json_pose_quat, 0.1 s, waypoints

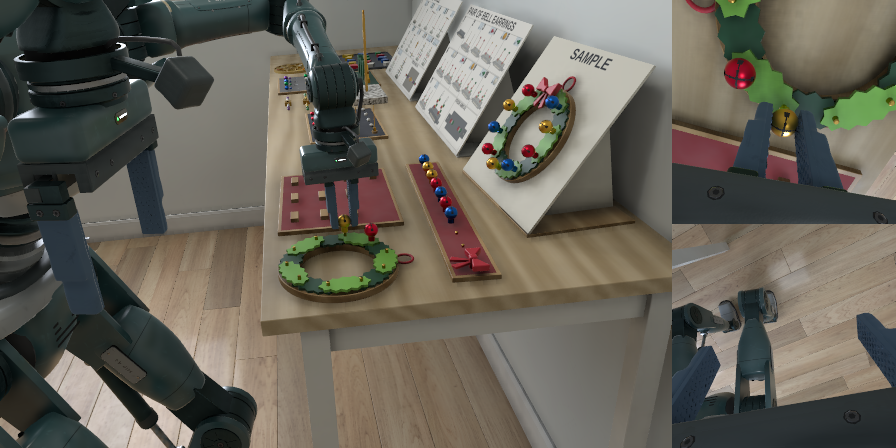R 281 -289 1044, 0 0 -100, 0 -100 0, 110. L 393 175 851, 2 1 -100, -97 -25 -2, 20. Base. Camera 503 -670 1253, -13 89 -43, 99 11 -7
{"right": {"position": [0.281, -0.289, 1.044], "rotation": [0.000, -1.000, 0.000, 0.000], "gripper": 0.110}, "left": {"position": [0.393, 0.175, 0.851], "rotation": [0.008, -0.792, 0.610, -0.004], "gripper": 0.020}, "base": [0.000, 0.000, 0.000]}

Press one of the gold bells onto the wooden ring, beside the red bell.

{"left": {"position": [0.394, 0.176, 0.844], "rotation": [0.009, -0.789, 0.614, -0.003], "gripper": 0.011}, "base": [-0.001, 0.000, 0.001]}
